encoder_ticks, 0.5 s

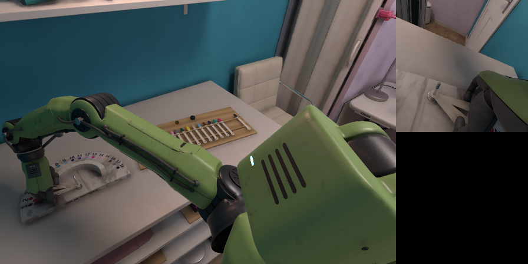R joints -63 137 50 79 53, 498 -477 26, -7 -20 -98, -3 98 -20, 20, tips 16 22 107, 17 72 108, 7 43 74, -10 40 66. Torso joints 559. Base. Camera 226 71 659, -26 -73 -64, -95 30 4
1327,3606,2616,2952,2655,20,16,22,107,17,72,108,7,43,74,-10,40,66,559,0,0,2048

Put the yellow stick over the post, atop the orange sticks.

1327,3604,2605,2952,2659,21,16,22,107,17,71,108,7,43,74,-10,40,65,559,0,0,2048
